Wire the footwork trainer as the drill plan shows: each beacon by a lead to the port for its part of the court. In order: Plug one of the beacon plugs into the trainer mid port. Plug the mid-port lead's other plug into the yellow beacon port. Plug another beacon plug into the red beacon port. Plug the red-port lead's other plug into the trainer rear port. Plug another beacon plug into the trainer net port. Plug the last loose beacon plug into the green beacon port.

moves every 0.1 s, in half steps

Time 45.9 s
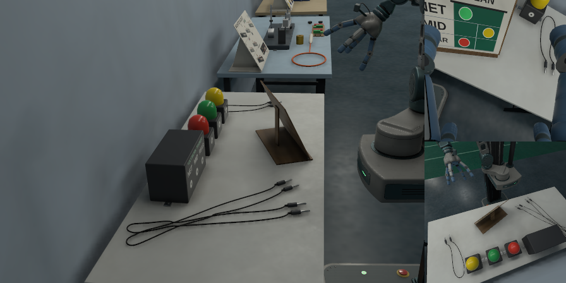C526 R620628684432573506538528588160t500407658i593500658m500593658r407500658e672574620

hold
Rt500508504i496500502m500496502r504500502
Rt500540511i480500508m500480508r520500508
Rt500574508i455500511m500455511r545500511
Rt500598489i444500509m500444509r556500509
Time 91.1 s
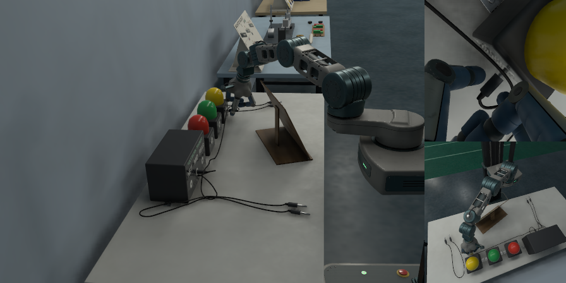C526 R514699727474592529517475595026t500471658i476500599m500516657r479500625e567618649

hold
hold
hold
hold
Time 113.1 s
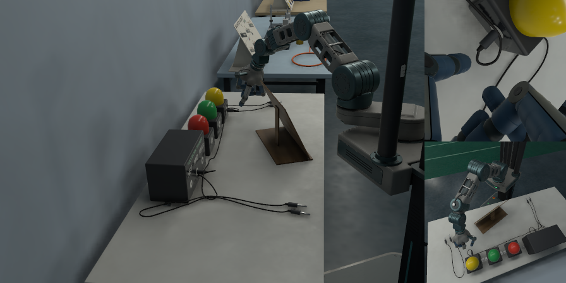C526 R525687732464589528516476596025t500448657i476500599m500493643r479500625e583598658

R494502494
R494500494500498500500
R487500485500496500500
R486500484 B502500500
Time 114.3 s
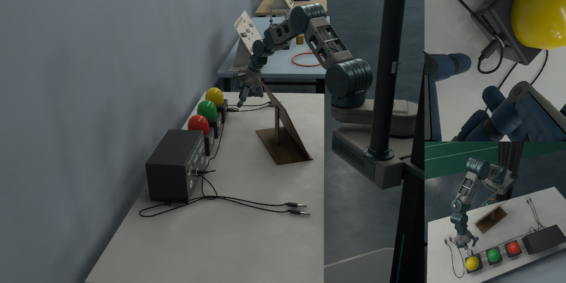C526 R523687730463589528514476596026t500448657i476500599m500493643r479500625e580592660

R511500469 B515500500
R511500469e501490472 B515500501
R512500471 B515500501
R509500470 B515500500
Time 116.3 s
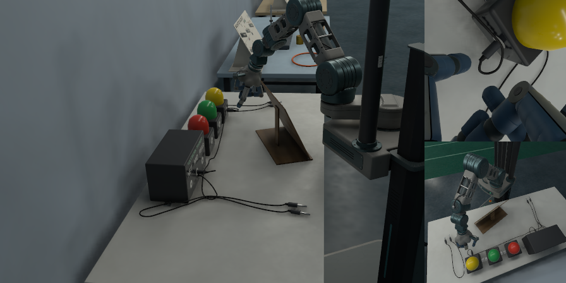C526 R522687729463589528514476596026t500448657i476500599m500493643r479500625e577586663

E630500
E648500
E658500
E660500
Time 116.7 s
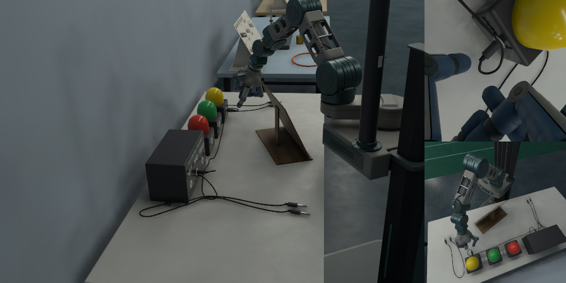C526 R522687729463589528514476596026t500448657i476500599m500493643r479500625e577586663

E654500
E639500
E617500
E588500
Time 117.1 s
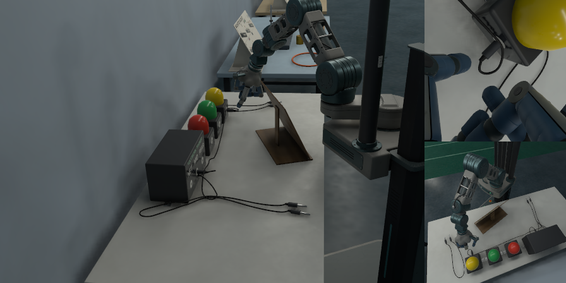C526 R522687729463589528514476596026t500448657i476500599m500493643r479500625e577586663

E555500
hold
hold
hold
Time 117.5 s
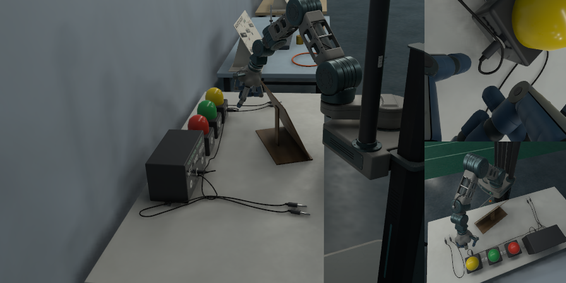C526 R522687729463589528514476596026t500448657i476500599m500493643r479500625e577586663

hold
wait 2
R504508501489498504500
R507516502475494508500
R511522507468492510500
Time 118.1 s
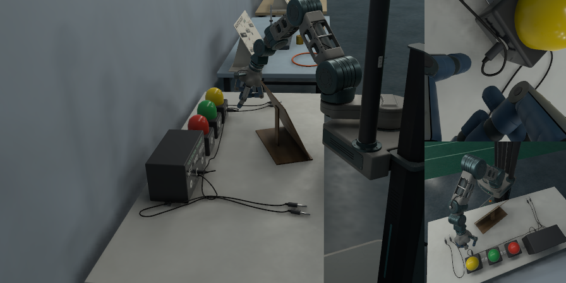C526 R523689729461590520513484598026t500448657i476500599m500493643r479500625e578587667

R510522505465490509500
R509524503463490509500
R509524503463490509500
R509528503463490507500
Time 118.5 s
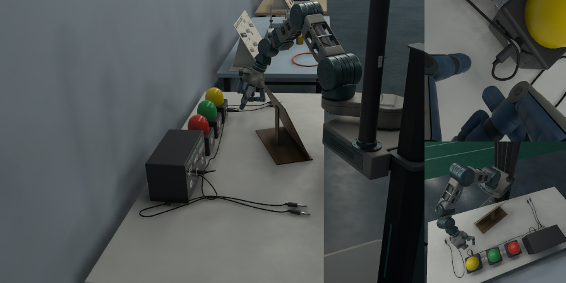C526 R525694729455589494506510599026t500448657i476500599m500493643r479500625e583596684

R509532501464490507500
R509544501473492506500
R506554500482496503500
R497558499490498503500
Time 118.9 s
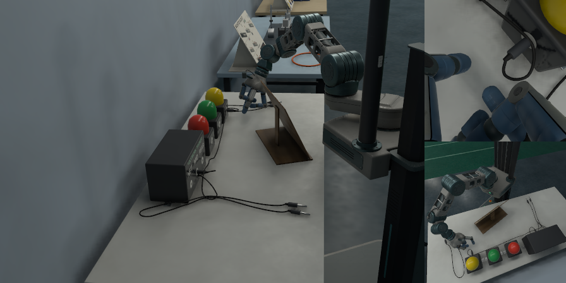C526 R526702729453584474501529596026t500448657i476500599m500493643r479500625e587610698

R492552500
R483534505
R475516508500500500500
R469506508
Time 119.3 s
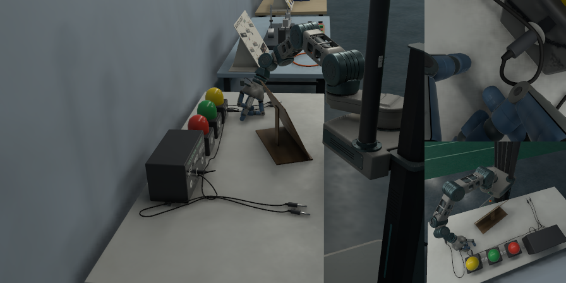C526 R523710730453584472500531595026t500448657i476500599m500493643r479500625e586618701

R469502508
R471498507
R473498506
R482500503
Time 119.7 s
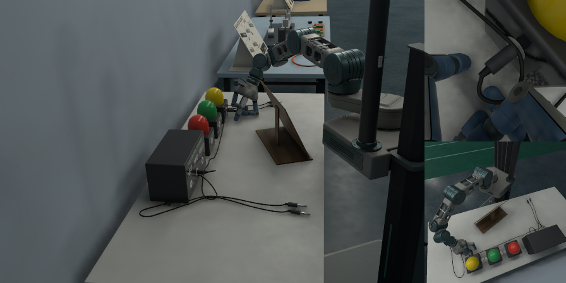C526 R516710731453584472500531595026t500448657i476500599m500493643r479500625e583623703

hold
R499498503
hold
hold
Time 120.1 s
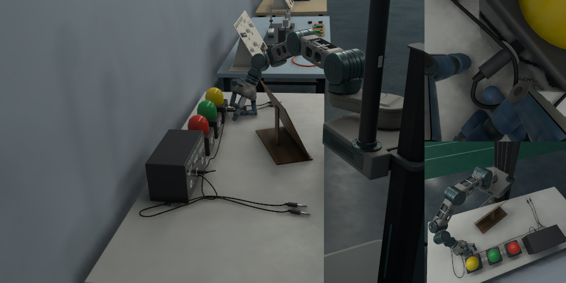C526 R516710731453584473500531595026t500448657i476500599m500493643r479500625e583624703

R500490500
R500478500
R500472500
R502472499
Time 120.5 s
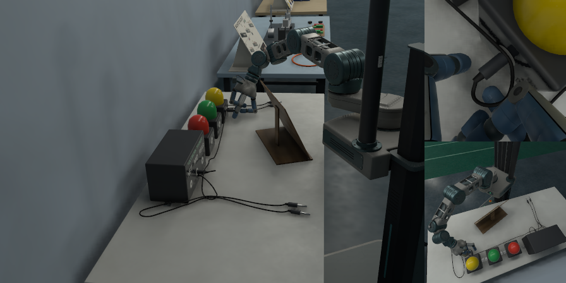C526 R515707731452584473500531595026t500448657i476500599m500493643r479500625e583622703

R501472497498500501500
R501472496496500501500
R498474494496500501500
R497474490494500502500
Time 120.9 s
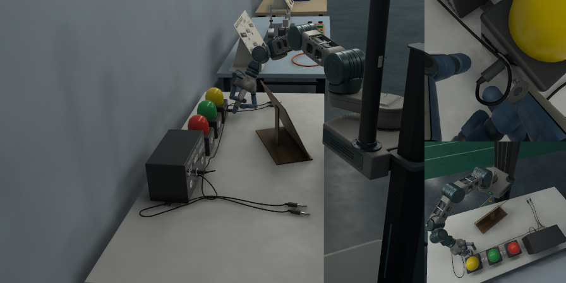C526 R515701731452583471500533595026t500448657i476500599m500493643r479500625e584618702

R497478484494500502500
R501480483494500502500
R500480479494500502500
R502480479494500500500
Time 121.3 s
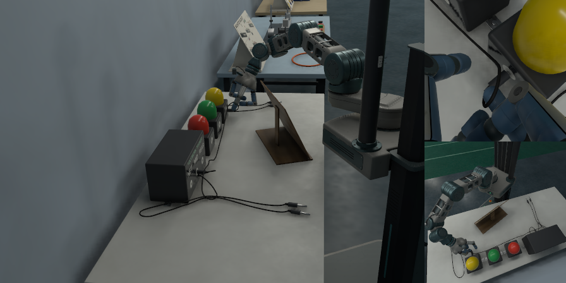C526 R515697727451581468500536593027t500448657i476500599m500494644r479500625e585615702

R502482479
R504482480496498501500
R504480480496498501500
R507480483496500501500e501486489
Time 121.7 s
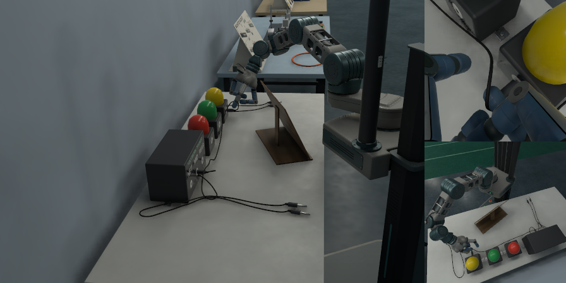C526 R516693723451580466499539592027t500448657i476500599m500494644r479500625e585611700

R507478481
R507476481
R508476485
R509480489
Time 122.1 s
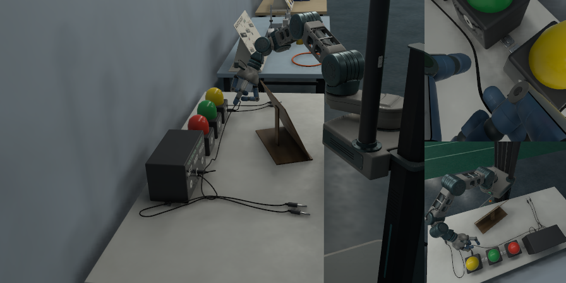C526 R517688719450579465499540592026t500448657i476500599m500494644r479500625e585606696

R506488492
hold
hold
hold
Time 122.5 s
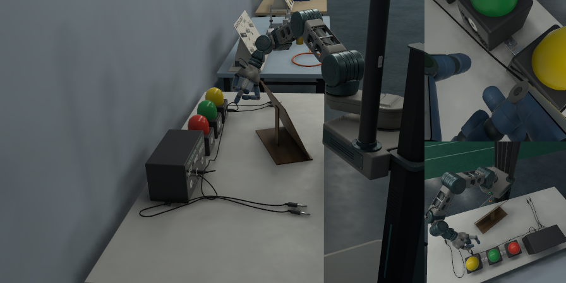C526 R518686718450579465499540592026t500448657i476500599m500493643r479500625e585604695

Rt500511500
hold
hold
Rt500503500
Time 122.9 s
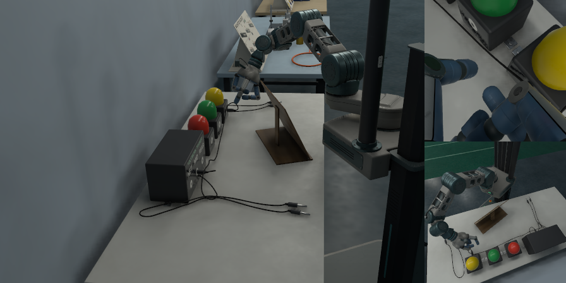C526 R518686718450579465499540592015t500459657i476500599m500493643r479500625e585604695

hold
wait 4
R500502521499500498500
R503504543501500497500
R506510559501500497500
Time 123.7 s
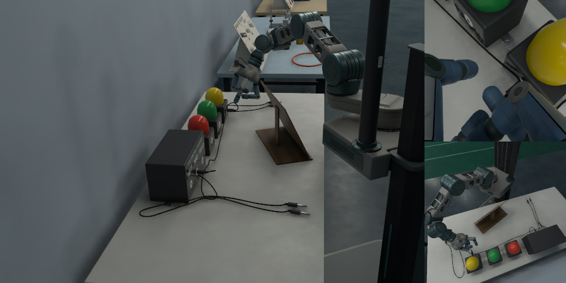C526 R518687723451580465500540592015t500459657i476500599m500493643r479500625e586608699

R503512558503500497500
R500516548e525588555
R500512527e524572537
Re515532514
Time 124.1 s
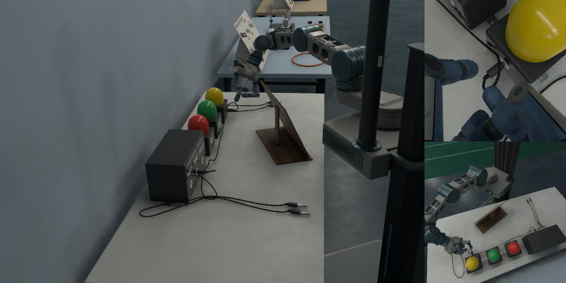C526 R519690732453582466500538592015t500459657i476500599m500493643r479500625e591623709

hold
R497498499
R501500504500500500500
Rt500504500m500504505
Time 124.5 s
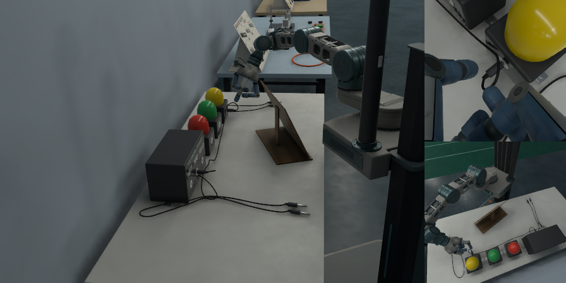C526 R519690732453582466500538592015t500459657i476500599m500493643r479500625e591624709

R500498500m500513509
Rm500512508
Rm500510505
Rm500510504
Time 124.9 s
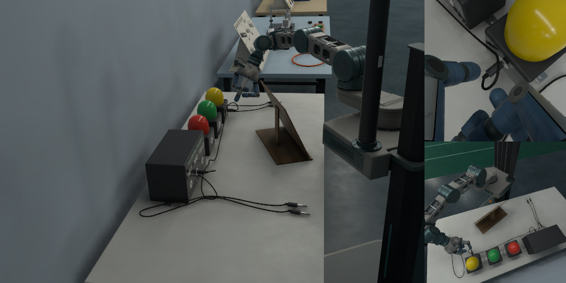C526 R519689732453582466500538592023t500463657i476500599m500505651r479500625e591624709

Rm500510504
Rm500510503
Rm500510503
Rm500510503
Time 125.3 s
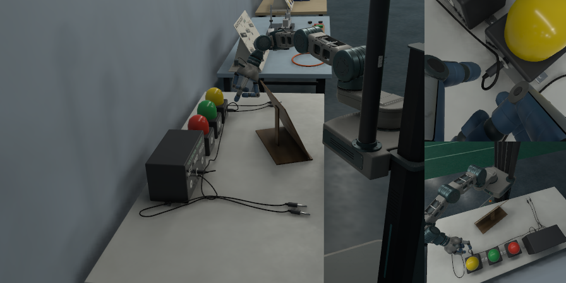C526 R519689732453582466500538592034t500463657i476500599m500516655r479500625e591624709

Rm500508502
hold
hold
R490494501506502500500e510442491
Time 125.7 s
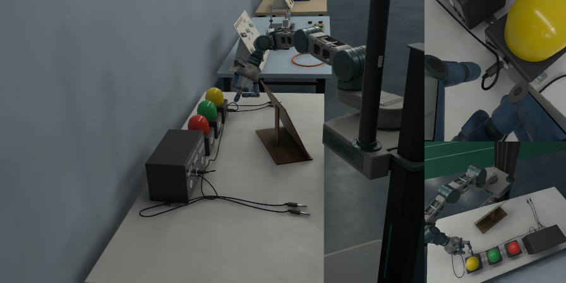C526 R519689732453582466500538592041t500463657i476500599m500523657r479500625e591624709

R494496495514504498500e521396475
R507496489520504496500
R507496487525506494500
R498494486532508494500
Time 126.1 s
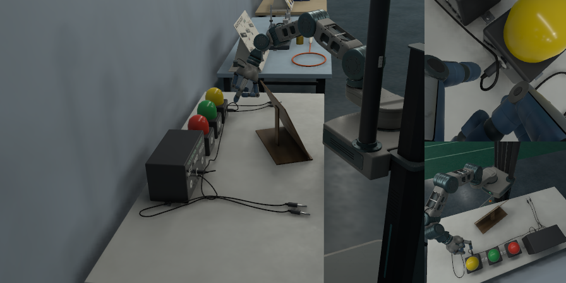C526 R518689731453586478504526596042t500463657i476500599m500524657r479500625e594605703

R497492484536508493500
R500494485537510491500
R498500486537510491500
R497504484537510491500
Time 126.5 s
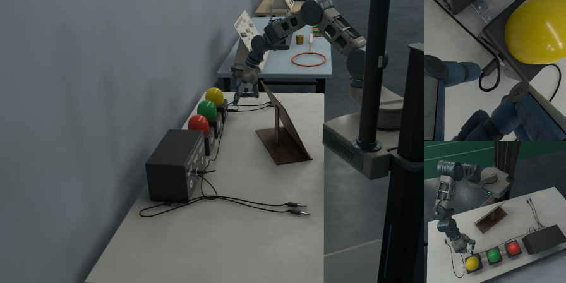C526 R518688729457590504511501599042t500463657i476500599m500524657r479500625e594591690

R496514489529508491500
R496530493517506495500
R497538497508502498500
R497534499
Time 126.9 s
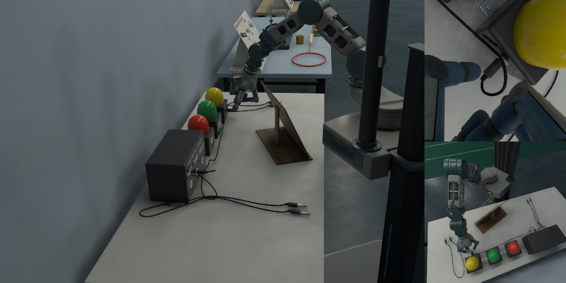C526 R517694728461590518514486598042t500463657i476500599m500524657r479500625e590590684

R497526499
R498526501
R498520501
hold
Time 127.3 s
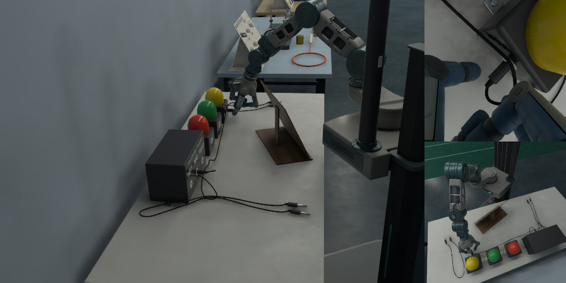C526 R517699728461590518514486598042t500463657i476500599m500524657r479500625e588593685

hold
hold
hold
Rt500508500m500494500
hold
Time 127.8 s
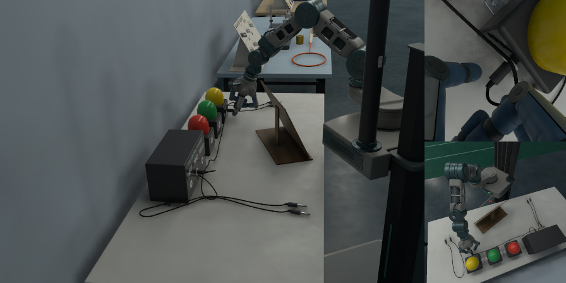C526 R517699728461590518514486598036t500467657i476500599m500522657r479500625e588593685

Rt500507500
hold
hold
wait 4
R501500491
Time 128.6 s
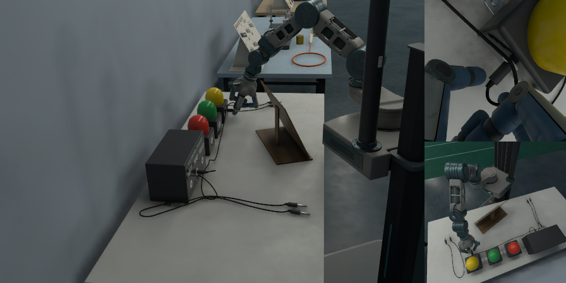C526 R517699728461590518514486598027t500472657i476500599m500518657r479500625e588593685

R503500484500502500500e506498492
R502500487
hold
hold
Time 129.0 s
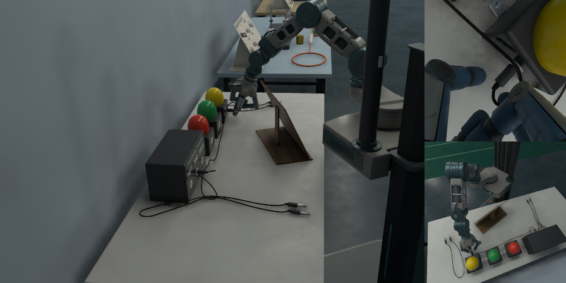C526 R517699725462590519515486598027t500472657i476500599m500518657r479500625e588593684

hold
Rt500502500m500498500
Rt500509502m500486493
hold
Rt500510501m500487493
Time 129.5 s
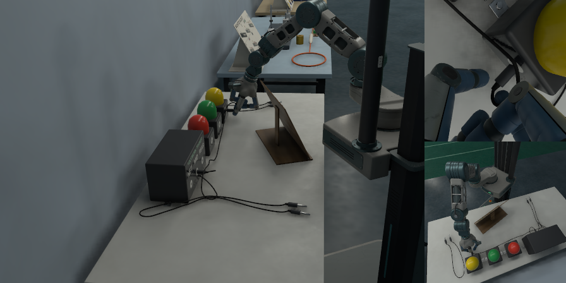C526 R517699725462590519515486598012t500478659i476500599m500509653r479500625e588593684

Rt500514497m500489494
Rt500513496m500489494
Rt500514496
Rt500517493m500489493
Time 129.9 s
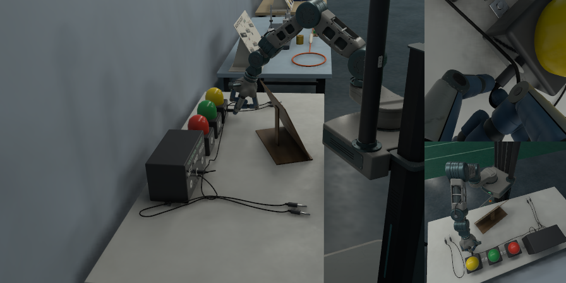C526 R517699725462590519515486598001t500487659i476500599m500506652r479500625e588593684

Rt500518492m500488493
Rt500522488
Rt500524485
hold
hold
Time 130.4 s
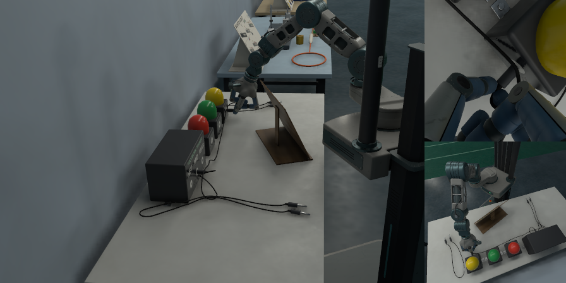C526 R517699725462590518515486598000t500490659i476500599m500508653r479500625e588593684

R494496502
R488494502
R484494503
R480492502
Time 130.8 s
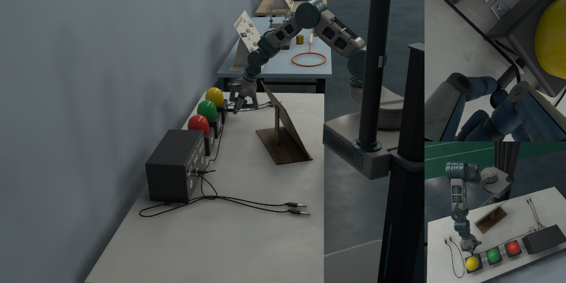C526 R517699725463591518515486598000t500490658i476500599m500508653r479500625e588593684

R476492503
R473492502
R472492496
R472490492
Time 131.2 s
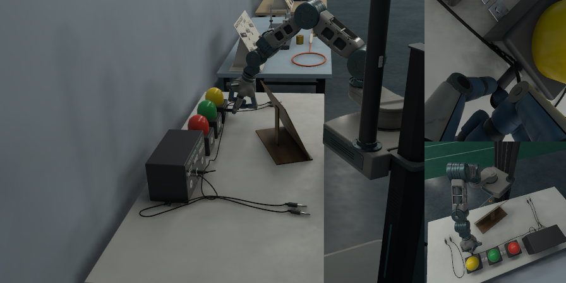C526 R516699725463591518516486598000t500491658i476500599m500509654r479500625e586593684

R470488492t500506495
R472486498t500508493
R474486504t500509493
R478488509t500513490
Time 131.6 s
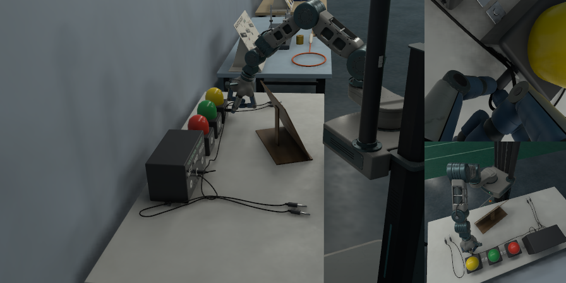C526 R515698725464591518515487598000t500489657i476500599m500508654r479500625e586593684

R478490509t500518489
R478494509t500519489
R474496504
R473498502
